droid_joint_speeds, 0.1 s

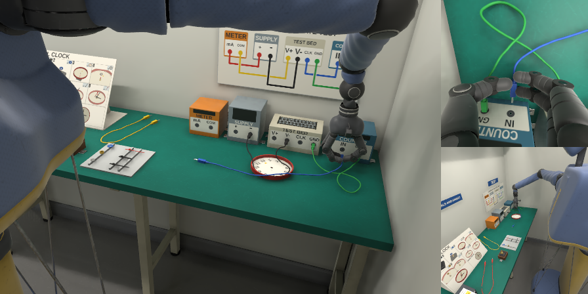R joints 92 72 -120 74 -62 4 9, 658 -837 41, 1 -7 -100, 9 99 -7, 3, tips 0 -15 159, 15 7 160, -15 13 160. Torso joints 802. Base. Camera -488 -603 660, 87 15 -47, 19 -98 4

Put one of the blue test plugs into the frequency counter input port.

[-0.04, -0.14, 0.03, -0.21, -0.01, 0.09, -0.05, 1.00, 0.000, 0.000, 0.000, 0.000, 0.000, 0.000, 0.000, 0.000, 0.000, 0.000, 0.000, 0.000, 0.00]
